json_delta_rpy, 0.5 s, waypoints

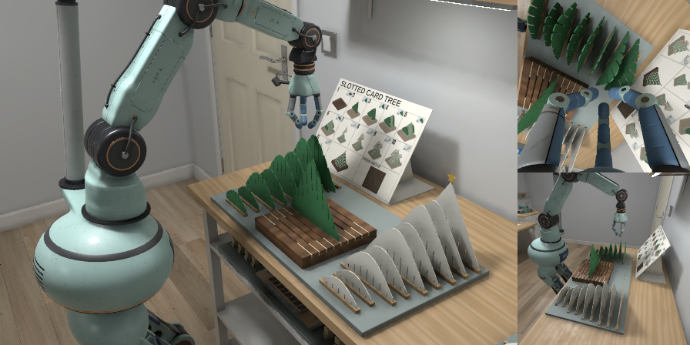R 529 23 236, 0 0 -100, 100 1 0, 19, tips 0 -17 146, 15 9 147, -15 9 147. Base. Camera -307 -1213 797, 43 79 -43, 86 -50 -5

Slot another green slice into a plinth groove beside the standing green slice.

{"arm": {"position": {"x": 12.0, "y": 23.5, "z": -31.7}, "rotation": {"roll": 0.3, "pitch": -0.3, "yaw": -0.5}, "thumb": {"thumb_x": 0.0, "thumb_y": -0.1, "thumb_z": 0.0}, "index": {"index_x": 0.1, "index_y": 0.0, "index_z": 0.0}, "middle": {"middle_x": -0.1, "middle_y": 0.1, "middle_z": 0.0}}}
